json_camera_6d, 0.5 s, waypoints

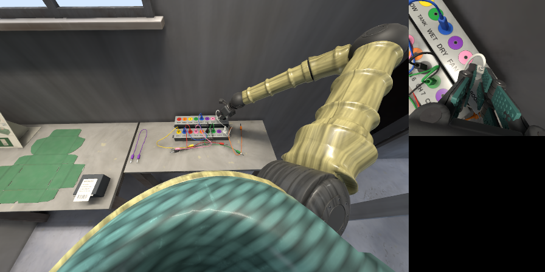R 121 -146 974, -31 23 92, 75 -54 39, 13. Base. Head -30 54. Camera 835, 0 -58 -81
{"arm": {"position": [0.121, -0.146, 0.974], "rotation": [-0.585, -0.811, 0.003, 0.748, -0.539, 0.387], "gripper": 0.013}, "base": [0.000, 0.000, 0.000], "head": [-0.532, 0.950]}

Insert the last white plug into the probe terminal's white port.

{"arm": {"position": [0.120, -0.143, 0.979], "rotation": [-0.641, -0.741, 0.201, 0.746, -0.540, 0.389], "gripper": 0.000}, "base": [0.000, 0.000, 0.000], "head": [-0.529, 0.948]}
